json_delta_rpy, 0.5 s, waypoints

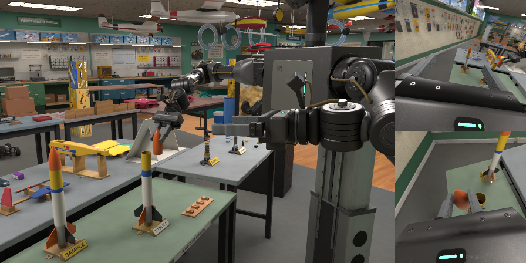R 508 -280 374, 57 55 -62, 69 -72 0, 33. L 481 313 538, 74 -67 -7, -67 -74 -4, 110. Base. Camera 747 910 668, -31 -93 -22, -95 32 0

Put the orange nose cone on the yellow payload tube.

{"right": {"position": {"x": 39.9, "y": -28.8, "z": 16.3}, "rotation": {"roll": 0.0, "pitch": 0.2, "yaw": -2.8}, "grip": 0.00}, "left": {"position": {"x": 0.3, "y": 0.1, "z": -0.2}}}
